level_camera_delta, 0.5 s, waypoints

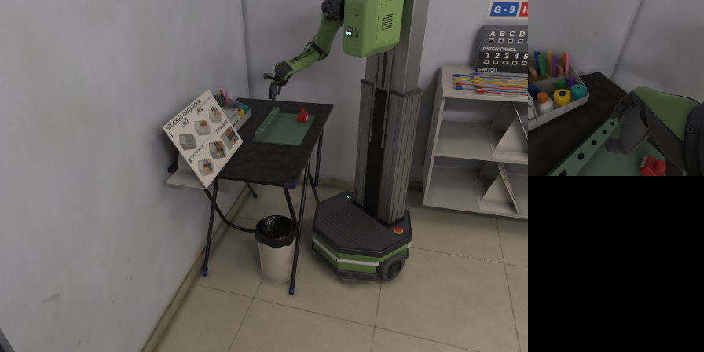R -3 779 1977, -21 98 6, -4 -7 100, 38, tips 14 20 124, 24 73 125, 7 73 125, -10 40 66. Base. Camera 1628, -3 53 85, 100 6 0

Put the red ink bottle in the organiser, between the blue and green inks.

R653544518494544496499t500500500i500500500m500499500r500500500 B500500500
